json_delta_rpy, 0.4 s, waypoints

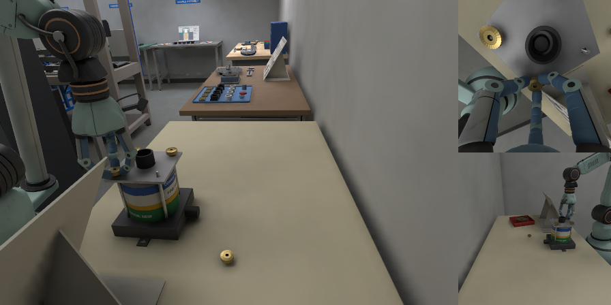R 241 14 165, -1 0 -100, 30 -96 0, 18, tips 0 -17 145, 17 5 145, -11 12 145. Base. Camera 500 -430 431, -4 88 -47, 100 2 -5

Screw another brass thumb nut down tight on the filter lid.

{"arm": {"position": {"x": 0.6, "y": -0.8, "z": 1.0}, "rotation": {"roll": 0.0, "pitch": 0.0, "yaw": -14.0}, "grip": 0.23, "thumb": {"thumb_x": 1.0, "thumb_y": 32.9, "thumb_z": -23.0}, "index": {"index_x": -45.1, "index_y": -13.0, "index_z": -39.0}, "middle": {"middle_x": 31.0, "middle_y": -32.1, "middle_z": -36.0}}, "base": {"forward": 0.0, "left": 0.1, "turn_left": 0.0}}
